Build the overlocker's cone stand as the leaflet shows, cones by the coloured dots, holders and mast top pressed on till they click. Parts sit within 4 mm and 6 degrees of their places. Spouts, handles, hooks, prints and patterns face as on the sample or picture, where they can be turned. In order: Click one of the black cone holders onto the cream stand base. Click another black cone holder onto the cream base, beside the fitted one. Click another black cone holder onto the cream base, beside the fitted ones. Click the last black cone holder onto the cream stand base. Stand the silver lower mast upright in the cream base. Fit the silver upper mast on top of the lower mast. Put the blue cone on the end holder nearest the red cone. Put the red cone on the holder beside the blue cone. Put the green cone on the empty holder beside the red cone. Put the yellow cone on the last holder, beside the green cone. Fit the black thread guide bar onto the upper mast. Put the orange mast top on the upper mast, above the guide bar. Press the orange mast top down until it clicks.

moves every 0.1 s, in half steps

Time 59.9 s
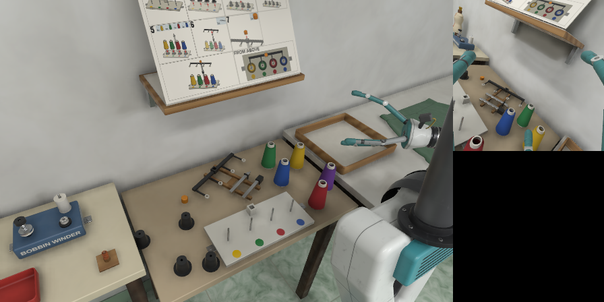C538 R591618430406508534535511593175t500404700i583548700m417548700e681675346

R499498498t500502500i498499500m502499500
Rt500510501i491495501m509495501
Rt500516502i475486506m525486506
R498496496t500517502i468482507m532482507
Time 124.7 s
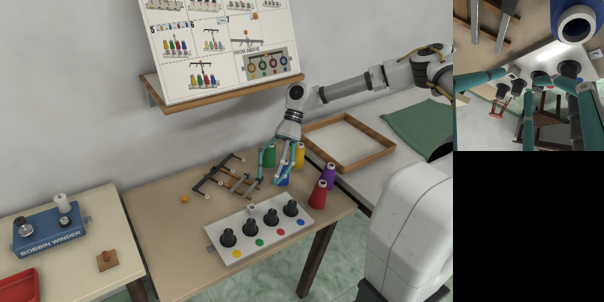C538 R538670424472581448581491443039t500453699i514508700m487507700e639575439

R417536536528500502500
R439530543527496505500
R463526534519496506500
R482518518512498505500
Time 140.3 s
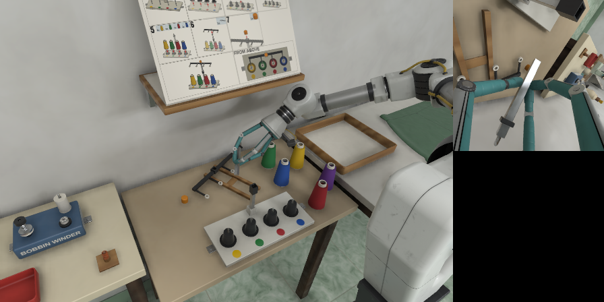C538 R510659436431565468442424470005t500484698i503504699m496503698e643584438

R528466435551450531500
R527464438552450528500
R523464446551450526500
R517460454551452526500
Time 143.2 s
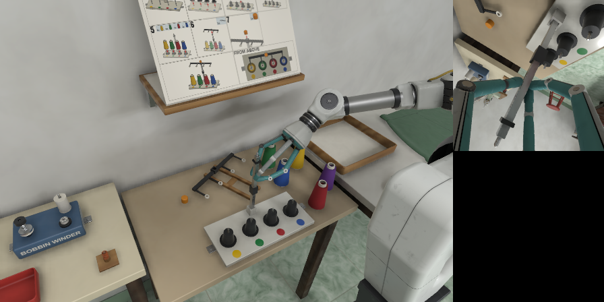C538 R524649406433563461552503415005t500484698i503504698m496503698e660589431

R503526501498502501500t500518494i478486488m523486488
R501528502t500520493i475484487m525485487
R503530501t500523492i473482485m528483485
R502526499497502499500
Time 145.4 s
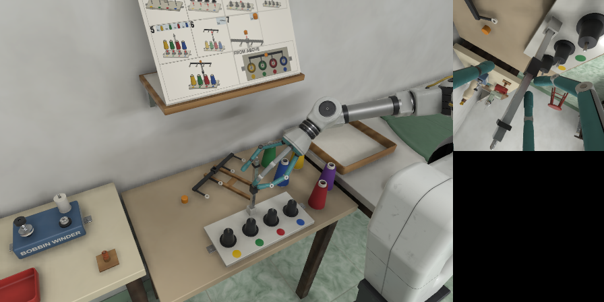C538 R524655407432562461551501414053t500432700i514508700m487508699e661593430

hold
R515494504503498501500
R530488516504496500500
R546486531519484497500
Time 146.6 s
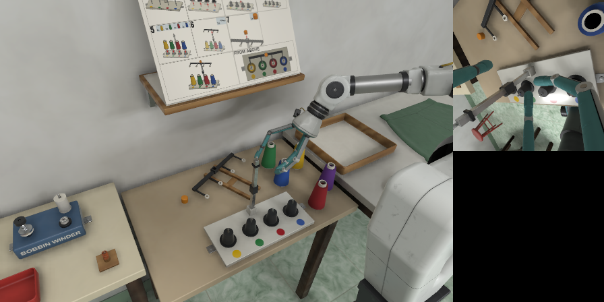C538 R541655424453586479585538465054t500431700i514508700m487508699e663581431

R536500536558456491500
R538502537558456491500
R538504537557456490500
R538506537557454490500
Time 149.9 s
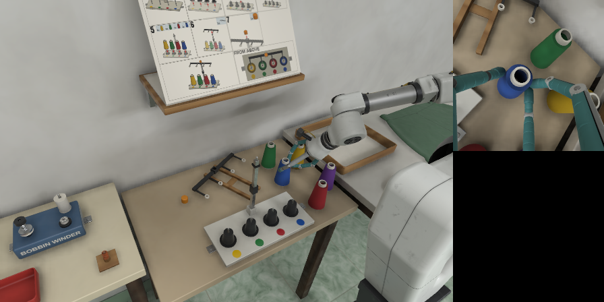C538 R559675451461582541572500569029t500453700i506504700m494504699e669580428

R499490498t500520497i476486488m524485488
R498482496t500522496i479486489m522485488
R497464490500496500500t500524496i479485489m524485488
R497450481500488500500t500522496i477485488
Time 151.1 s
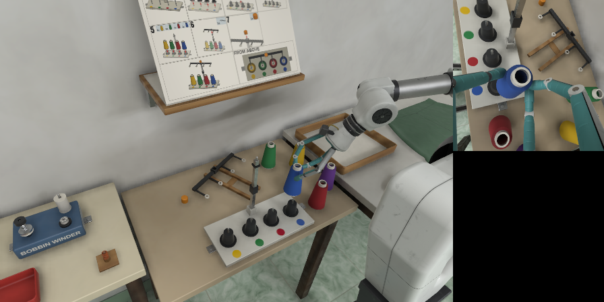C538 R557654421443582507512501599024t500455699i503503699m496504699e684572418

R496492451500468500500
R497504472
R498508487499494498500
hold
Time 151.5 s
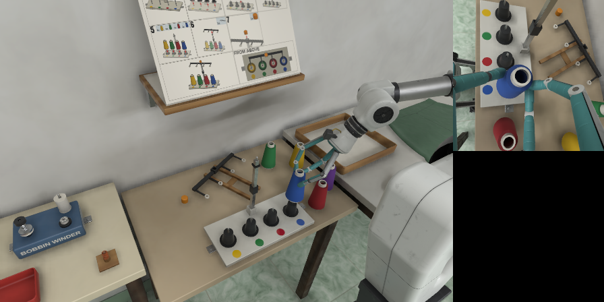C538 R557654416443582501502500600024t500455699i503503699m496504699e684572418

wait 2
R498498496
hold
R498500496503500501500
R497502495505500502500
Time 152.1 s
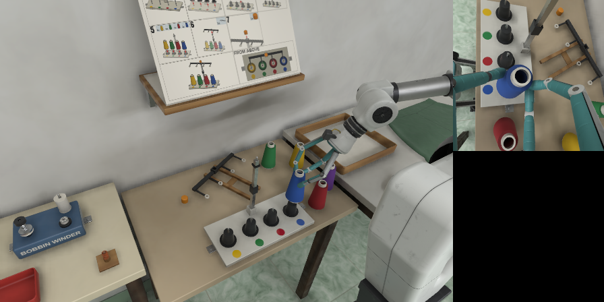C538 R557654416443582501502500600024t500455699i503503699m496504699e683572418

R499506494
R497508495504500500500
R498518496
R498528496
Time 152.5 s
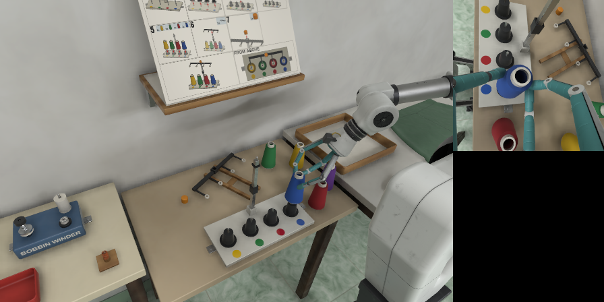C538 R557656415443582503501498600024t500455699i503503699m496504699e683573418

R500540496
R500548496
R498548496e492512506
R498544496e492508506
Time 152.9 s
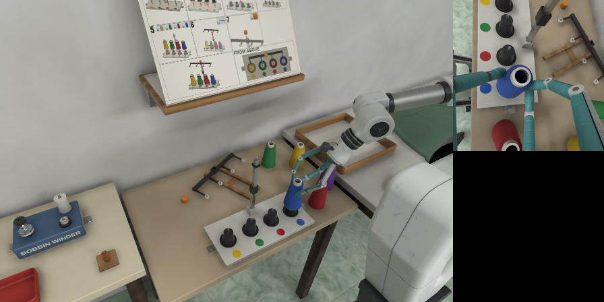C538 R557663415443582503502498600024t500455699i503503699m496504699e681575420

R498534496
R498526496
R499516498
R499510498
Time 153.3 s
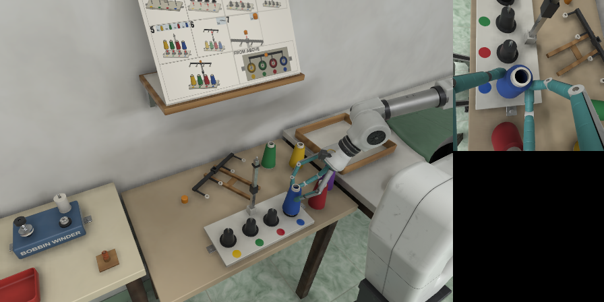C538 R557670415443582503502498600024t500455699i503503699m496504699e680577421

hold
hold
hold
Rt500487500i506502500m493502500
Rt500486500i507503500
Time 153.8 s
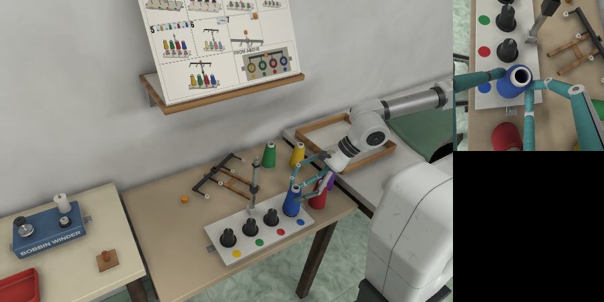C538 R557670416443582503502498600025t500453699i503503698m496503699e680577421

Rt500486500i508503501m492503501
Rt500486499i508504501m494503501
Rt500490500
Rt500494501i502502501
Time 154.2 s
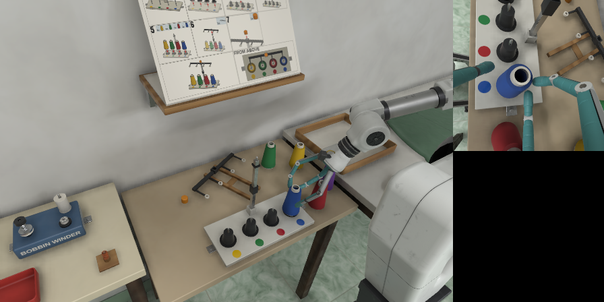C538 R557670416443582503502498600050t500434698i512507699m488507699e680577421

Rt500498501
hold
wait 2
R511488495
R522476496
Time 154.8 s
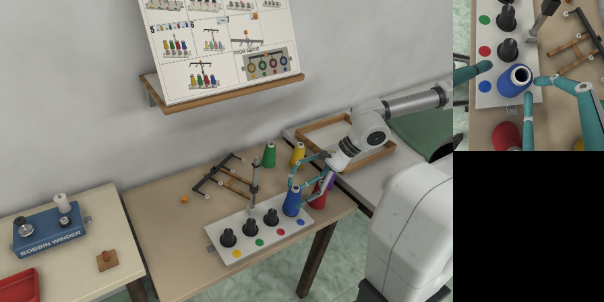C538 R557670415443582503502498600054t500431699i513508700m487507699e680577421

R530460498
R528450502500502500500
R518444514500506500500
R512446521499508503500
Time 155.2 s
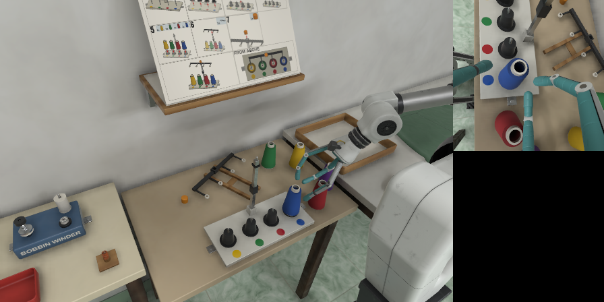C538 R562661417443582504503497600054t500431699i513508700m487507699e687575415

R532464524497512508500
R562482523495516513500
R598498523495522518500
R616506523499526521500
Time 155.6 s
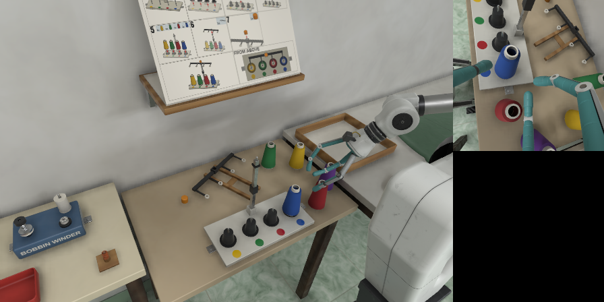C538 R573658422437577508514501599054t500431699i513508700m487507699e699575402

R609514518502528517500e585502347
R586516507505526511500e558500378
R550518498e530504425
R522518496503508501500
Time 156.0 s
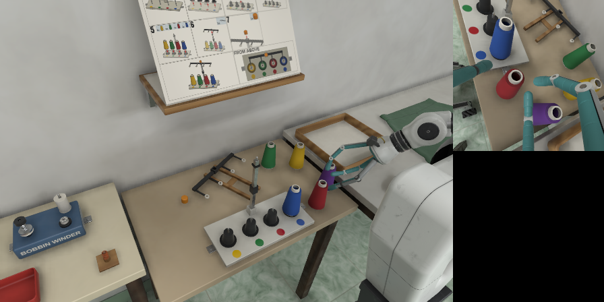C538 R587661425434573518526500596054t500431699i513508700m487507699e711575380

R505514497
R499506498502502499500
hold
hold
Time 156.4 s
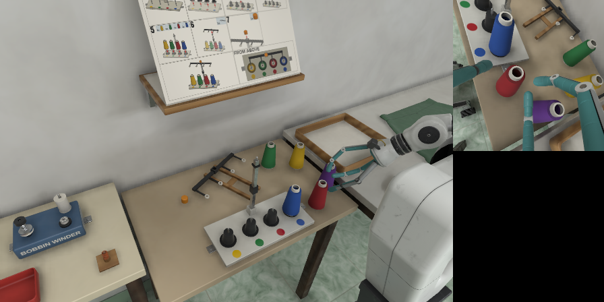C538 R588662425434573519528500596054t500431699i513508700m487507699e711575379

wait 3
R496498496
R494496496
hold
hold
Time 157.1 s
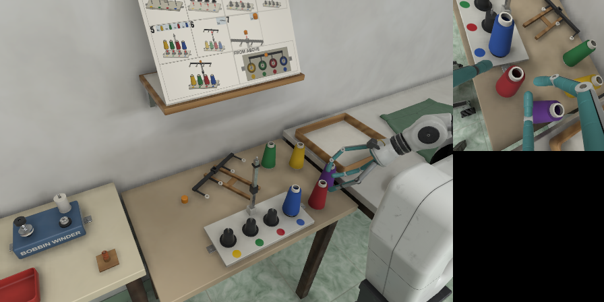C538 R588662425434573519528500596054t500431699i513508700m487507699e711575380

hold
R492512497t500504500i497498499m502499500
R487526500499500498500t500506500i495497499m504498500
R483540502t500506500m504498500
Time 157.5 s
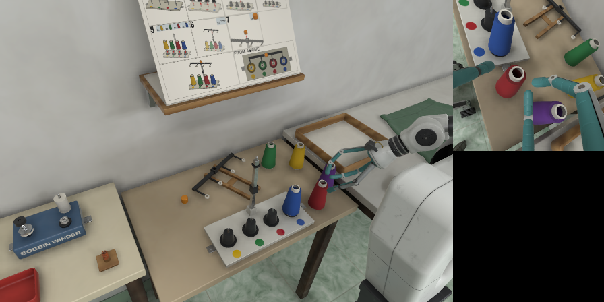C538 R587664425434573519528500596048t500434699i511507699m489506699e710575382

R479544503t500506500i497498500m504498500
R481542503t500506500
R483538502t500506500
R486530498t500506500
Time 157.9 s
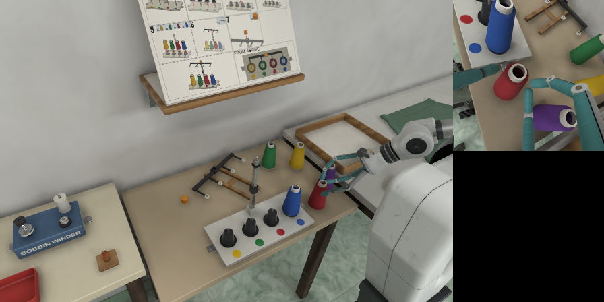C538 R584673426435573519528500596037t500443699i508505699m492504699e706576390

R487520497t500506500
R490510498t500505500
Rt500505500
R496500496t500505500
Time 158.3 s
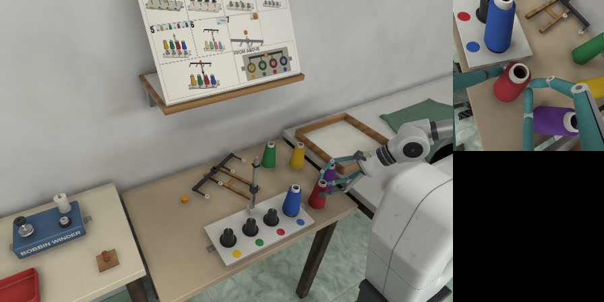C538 R583675427435573519528500596033t500449699i508505699m492504699e704576393

Rt500505500
Rt500505500
Rt500507500i492495497m508495497
Rt500514498i482490492m518489492
Rt500521497i476486488m525484487
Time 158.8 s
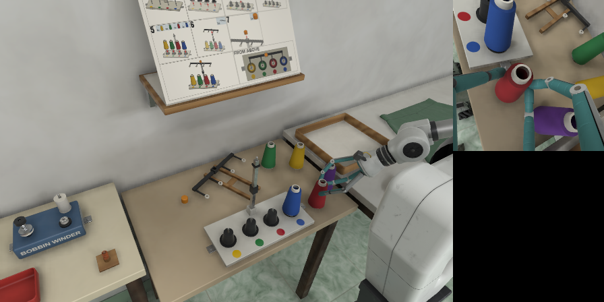C538 R583675427435573519528500596027t500454699i505504699m495505699e704576393

R497490495t500521496i479487489
R497482495t500522496i476486488m524485487
R493466490496494502500
R487456482493488504500
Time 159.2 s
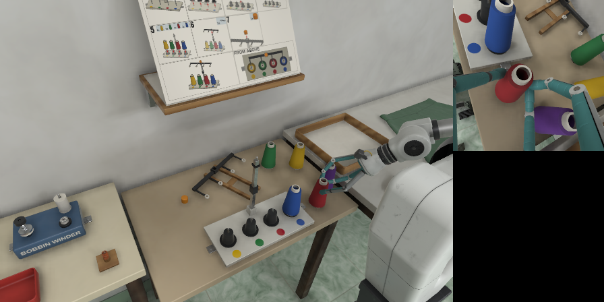C538 R583672426435573518527500596024t500455699i504503698m496504698e705576392

R481458471487478506500
R474464461482470509500
R469472455480466510500
R464474449480462510500
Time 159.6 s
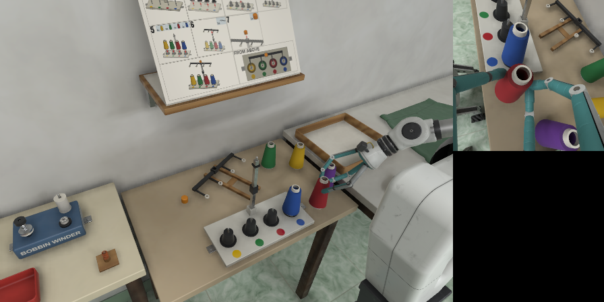C538 R580666420431572500511510599024t500456699i504503698m496504698e705576392

R456470442484460508500i477485488
R446464435487458506500
R429456433496460504500
R415454435503462501500
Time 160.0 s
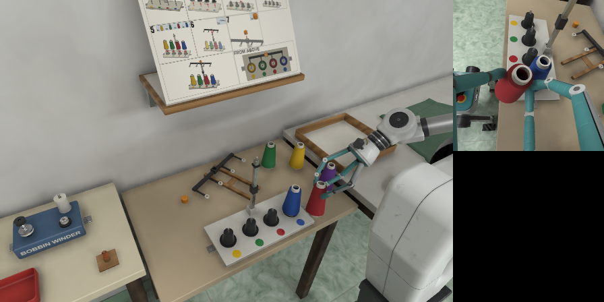C538 R571661408431569478487518597024t500456699i504503698m496504698e700577400

R399458449504462500500
R387464469503460501500
R381470494507462501500e383494611
R383472511517466503500e382490596
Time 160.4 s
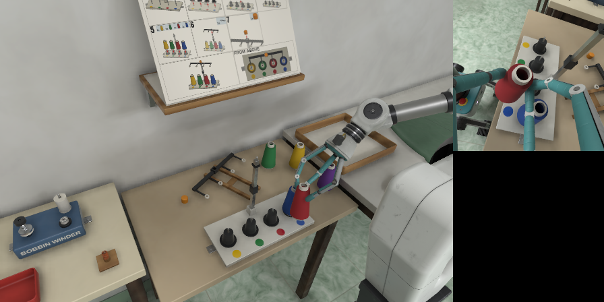C538 R556655401436569465467516593024t500456699i504503698m496504698e683577419

R397480522524472504500e394486575
R416488524527480505500
R446500518520488504500
R473508509
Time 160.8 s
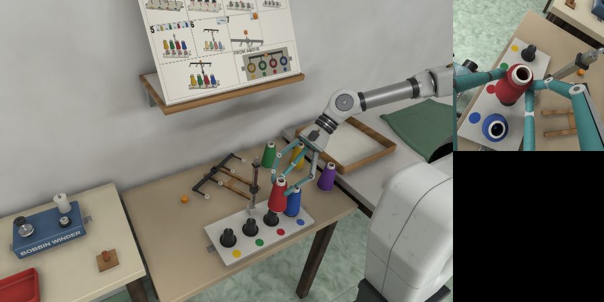C538 R538653405441573465452503587024t500456699i504503698m496504698e666575430

R492506502505498502500
hold
R499500498502500499500
R498498496
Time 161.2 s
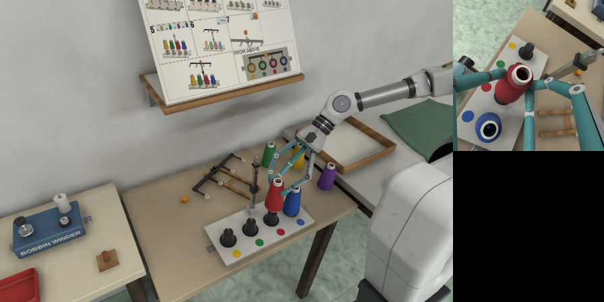C538 R537654405441573466451500587024t500456699i504503698m496504698e665575431

R498498496
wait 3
R501498497
hold
hold
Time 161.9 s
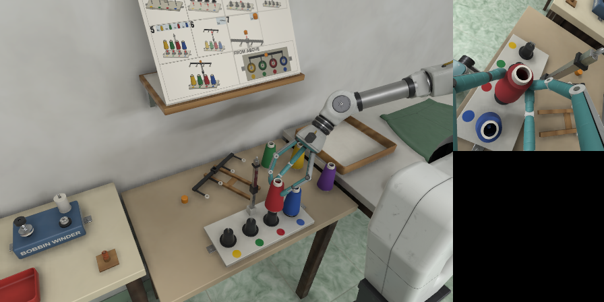C538 R537654405441573466451500587024t500456699i504503698m496504698e664575431

R500502496
R500510496503502501500
R500522496
R500532496
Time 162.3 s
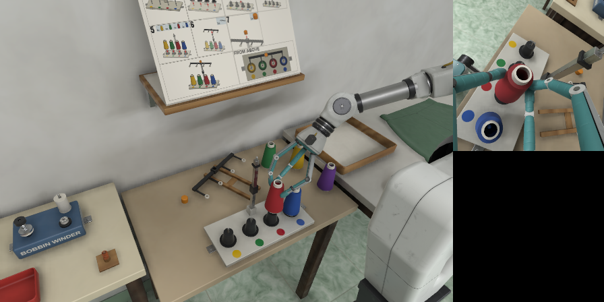C538 R537656405441573467451500587024t500456699i504503698m496504698e665576431

R501540497
R499546498
R500546496
R498542496
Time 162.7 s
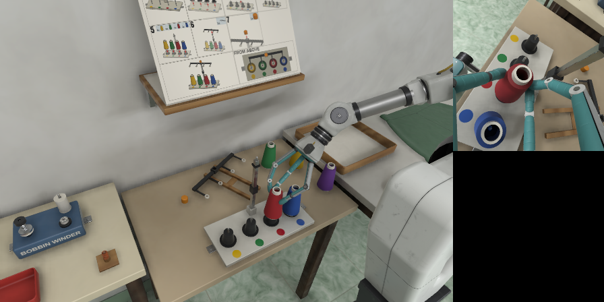C538 R537664405440573467451499587024t500456699i504503698m496504698e663580431

R499536498
R499526498
R499516498e500504500
R500510496
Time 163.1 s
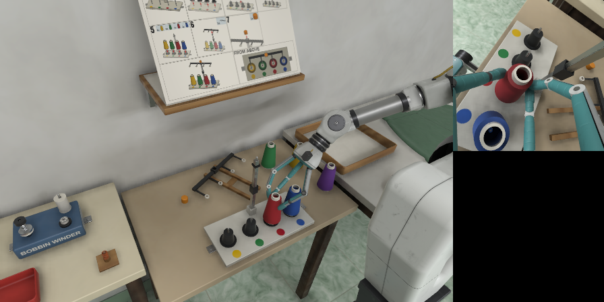C538 R537670405440573467451499587024t500456699i504503698m496504698e662582431

hold
hold
R499498498
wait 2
Rt500486500i508504501m492503501
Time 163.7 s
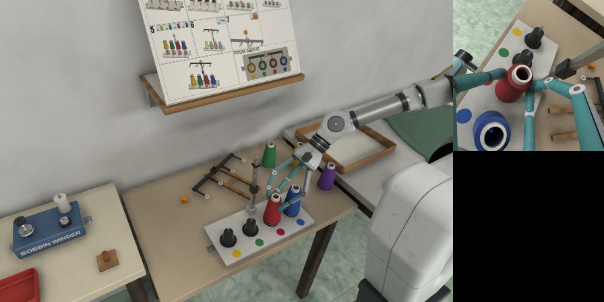C538 R537670405440573467451499587025t500455699i504503698m496504698e662582431

hold
Rt500486500i508504501m491503501
Rt500486499i505503501m495502501
Rt500490500
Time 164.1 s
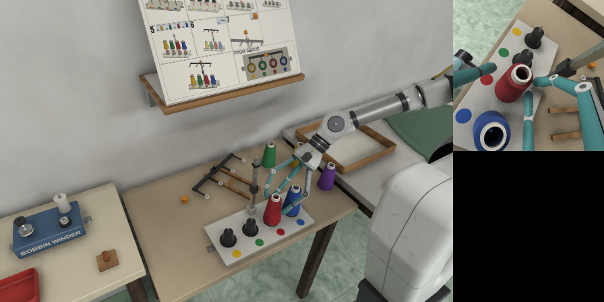C538 R537670405440573467451499587048t500438699i512507699m488507699e662582431

hold
Rt500498501
Rt500499501
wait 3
R508490503
R515478508504498498500
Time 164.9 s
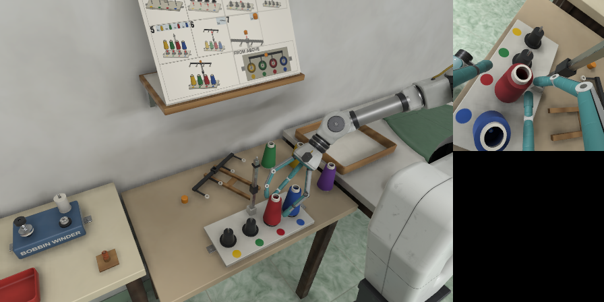C538 R537670405440573467451499587054t500431700i513508699m487507700e662582431

R520460519510496497500
R517446530522492496500
R500436540539486492500
R484430548553482490500
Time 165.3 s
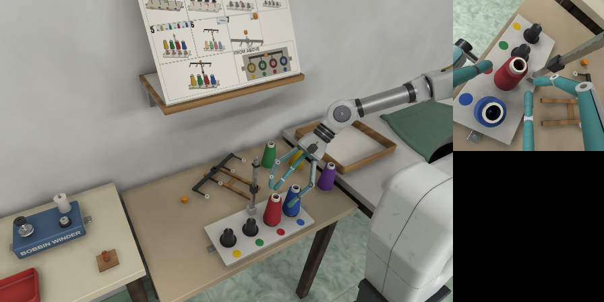C538 R540663411443578474448490585054t500431700i513508699m487507700e665575430

R472432552560478486500
R467438552564478484500e434410524
R469448551565476482500e427410520
R476460550564474480500
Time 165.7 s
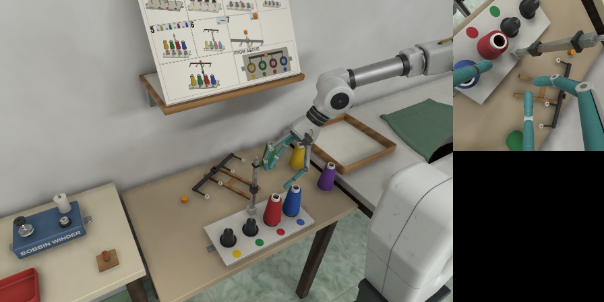C538 R536653422451587497435466569054t500431700i513508699m487507700e654560434

R485478552561472474500
R497492553557472470500
R508510552554470465500
R517522552549470460500
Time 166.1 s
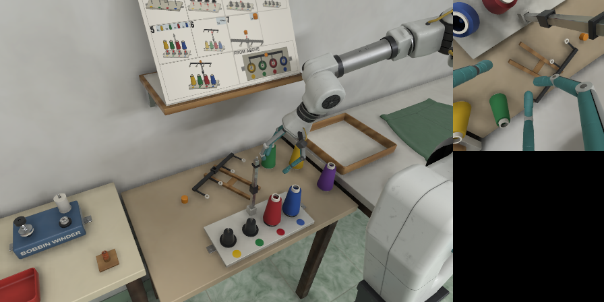C538 R536651433464591522419458542054t500431700i513508699m487507700e640550436

R518528554549470458500
R514528556549468460500
R506524557549466463500e413472500
R503520561549464463500e417478499
